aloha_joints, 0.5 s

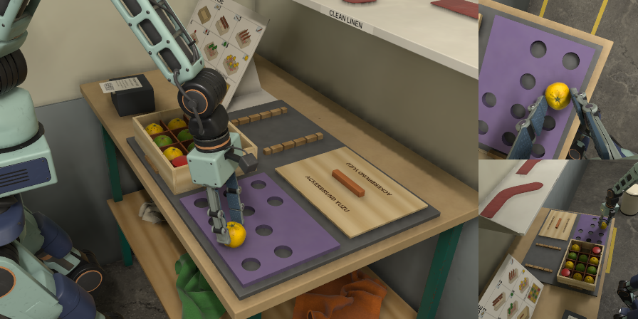R joints 50 32 4 114 0 26 8, 369 -347 66, 13 -8 -99, -81 -58 -5, 47. Torso joints 371. Base. Camera 27 -1028 700, 40 74 -54, 88 -47 0
[0.875, 0.558, 0.071, 1.991, -0.007, 0.445, 0.140, 0.34, 0.371, 0.000, 0.000, 0.000]

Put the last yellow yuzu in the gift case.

[0.753, 0.423, 0.057, 2.038, 0.002, 0.562, 0.268, 0.32, 0.371, 0.000, 0.000, 0.000]
